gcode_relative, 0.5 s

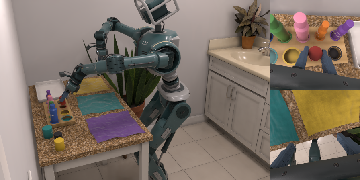R 365 -176 160, 0 0 -100, 11 -99 0, 110. L 621 110 82, 61 -4 -79, -7 -100 -1, 32. Base. Camera 478 1645 785, -17 -90 -40, -98 19 -1

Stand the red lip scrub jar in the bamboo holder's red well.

T2 G91 G1 X1.7 Y-4.1 Z-15.8 A0.0 B0.0 C0.0 S29.2
